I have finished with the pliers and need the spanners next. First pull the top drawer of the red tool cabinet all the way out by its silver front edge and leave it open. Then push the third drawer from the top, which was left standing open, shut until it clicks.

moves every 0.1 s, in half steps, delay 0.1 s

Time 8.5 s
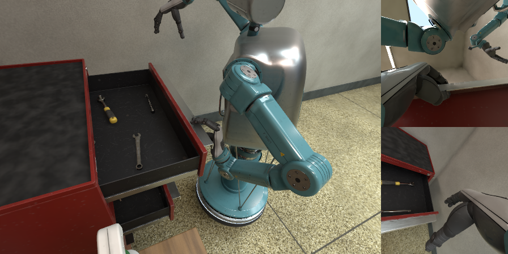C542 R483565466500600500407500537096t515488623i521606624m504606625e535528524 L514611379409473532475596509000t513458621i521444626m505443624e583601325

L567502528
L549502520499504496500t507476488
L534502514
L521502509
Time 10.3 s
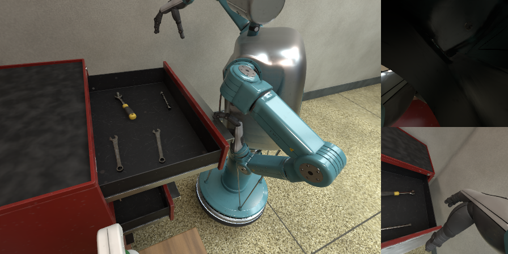C542 R483565466500600500407500537096t515488623i521606624m504606625e535528524 L531612387411474537476596510013t510466622i521438625m504437624e591597329

Lt503515501i500492500
Lt500503501
hold
hold
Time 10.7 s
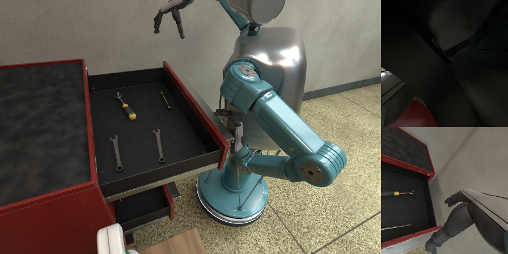C542 R483565466500600500407500537096t515488623i521606624m504606625e535528524 L531612387411474536476597510048t516486624i521422625m504423625e591597329

L502504500496502499500
L506508501494504501500
L508510502494504501500
L510508502494506501500
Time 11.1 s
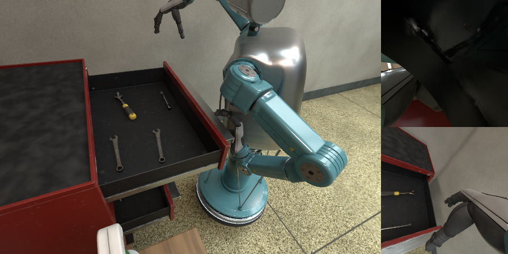C542 R483565466500600500407500537096t515488623i521606624m504606625e535528524 L532613387411475539476597508046t515484625i521422625m504423625e590596328

L516506500490508500500
L522504495487510501500
L526502494487510501500e488474481
L528502494487510501500e468480470
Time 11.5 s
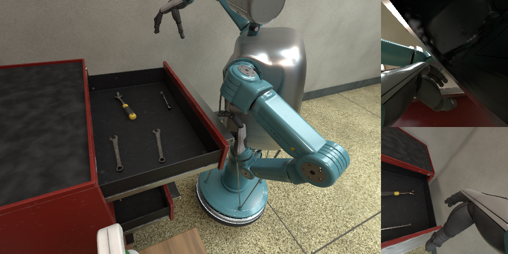C542 R483565466500600500407500537096t515488623i521606624m504606625e535528524 L536614387414478546476597502046t515484625i521422625m504423625e589592325

L528510494487510503500e455486463
L524520493487512503500e461496472
L516542493487512503500e476514488
L507566496487508501500e489536504
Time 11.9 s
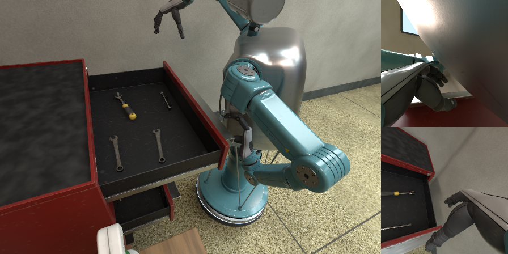C542 R483565466500600500407500537096t515488623i521606624m504606625e535528524 L541616386418481554475597495046t515484625i521422625m504423625e582591320

L501588494487502495500
L500600492486496489500
L503604486482490481500
L504600482479486477500
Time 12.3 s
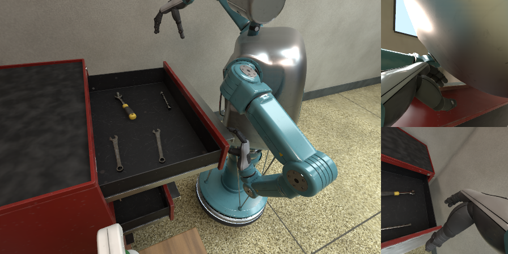C542 R483565466500600500407500537096t515488623i521606624m504606625e535528524 L542634385418489557477596486046t515484625i521422625m504423625e582600323

L503592480478484472500
L499588479478482472500
L491586475480478473500
L483586469481474475500
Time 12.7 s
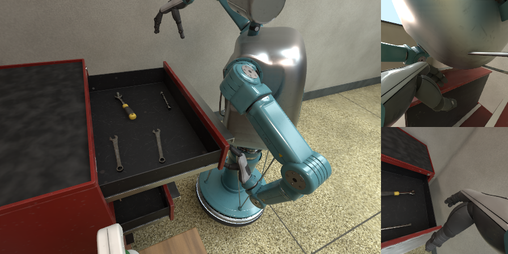C542 R483565466500600500407500537096t515488623i521606624m504606625e535528524 L542658379412516545500595468046t515484625i521422625m504423625e586607330

L468582462487470478500
L455576457491468484500
L443562452495464486500
L436548450496462489500
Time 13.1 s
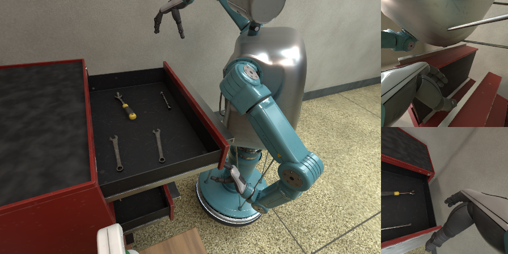C542 R483565466500600500407500537096t515488623i521606624m504606625e535528524 L534676370408531523521590463046t515484625i521422625m504423625e587615336

L426532448498462491500
L420522446498464491500
L423512451497472493500e487508495
L433504460499482496500
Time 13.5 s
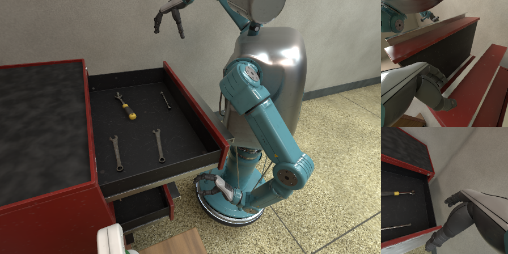C542 R483565466500600500407500537096t515488623i521606624m504606625e535528524 L520682359407537500535588468046t515484625i521422625m504423625e586618339

L445500471499490496500
L454498479499494496500
L452498478499498494500
L441498472500500492500
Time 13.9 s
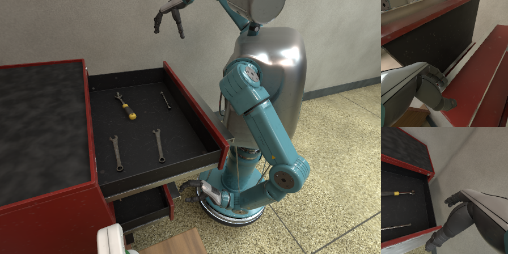C542 R483565466500600500407500537096t515488623i521606624m504606625e535528524 L508683352409540491541587471046t515484625i521422625m504423625e583619336

L417498460501500486500
L400496454502500482500m499497502
L392496452502498482500
L392496452502498482500
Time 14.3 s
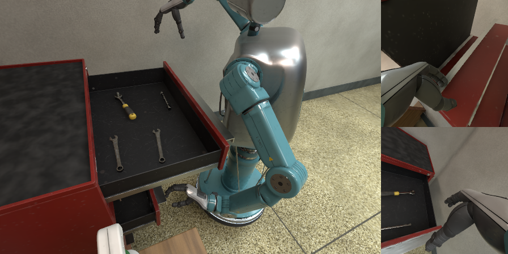C542 R483565466500600500407500537096t515488623i521606624m504606625e535528524 L493682345413548492548583471045t515484625i521422625m505424624e576617330

L398496454502500482500m499496502
L407494460502500484500e442488468
L429496469501500486500
L450496478502500490500m499497501
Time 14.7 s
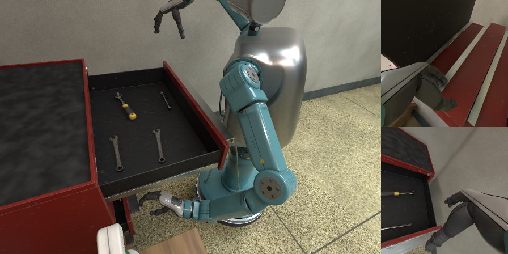C542 R483565466500600500407500537096t515488623i521606624m504606625e535528524 L472682336419558492558577473046t515484625i521422625m504423625e565615323

L465498484501500494500
L472498487501500496500
L485500492m500501500
Lm500499500
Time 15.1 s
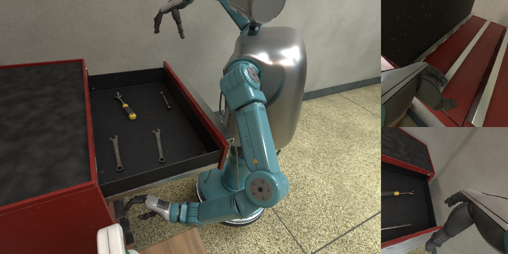C542 R483565466500600500407500537096t515488623i521606624m504606625e535528524 L464681332422562493562574473046t515484625i521422625m504423625e559614321

hold
hold
L517504506m499497501
L541504518500498498500
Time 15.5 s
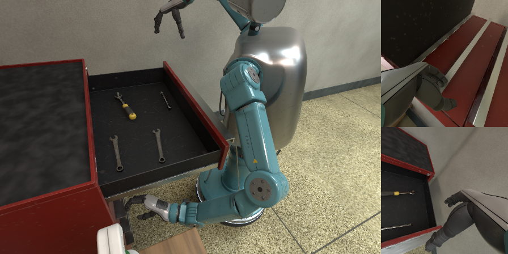C542 R483565466500600500407500537096t515488623i521606624m504606625e535528524 L463681332422562493562574473045t515484625i521422625m505424624e559614321

L567502530
L580500535m500501500
L582500536
L578500535
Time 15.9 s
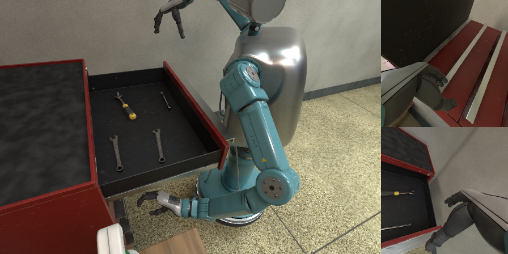C542 R483565466500600500407500537096t515488623i521606624m504606625e535528524 L475682337423563492563573474047t515484625i521422625m504422625e568612323

L565500528
L547500519
L522500509
L507500504
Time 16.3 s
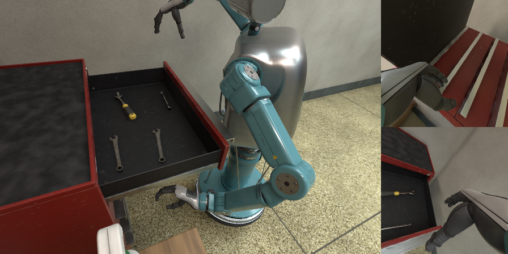C542 R483565466500600500407500537096t515488623i521606624m504606625e535528524 L489681343423563492563573474046t515484625i521422625m504423625e577609325

hold
hold
hold
hold
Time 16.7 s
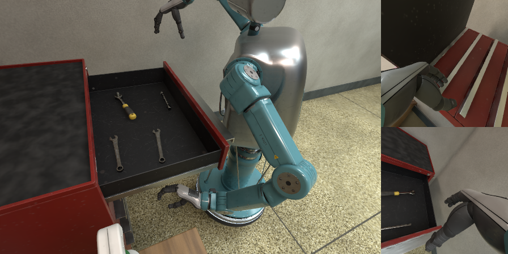C542 R483565466500600500407500537096t515488623i521606624m504606625e535528524 L490681344423563492562574474046t515484625i521422625m504423625e578609326

hold
hold
hold
hold
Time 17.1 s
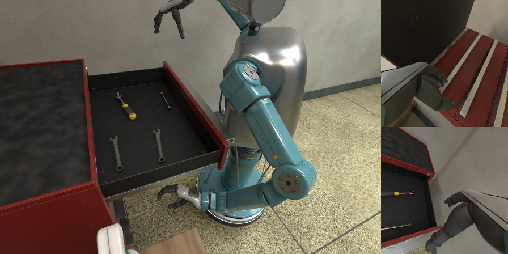C542 R483565466500600500407500537096t515488623i521606624m504606625e535528524 L490681344423563492562574474046t515484625i521422625m504423625e578609326

hold
